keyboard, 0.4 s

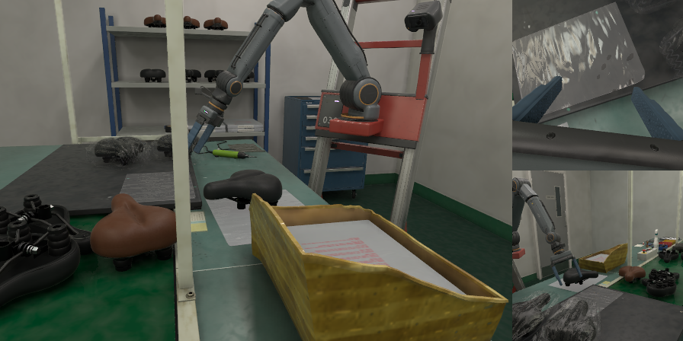R -232 282 1281, -51 86 -7, 20 20 96, 118. Camera 423, 0 27 96, 100 -1 0

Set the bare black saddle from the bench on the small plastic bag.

> d3 f2 s14 k3 q3 j3
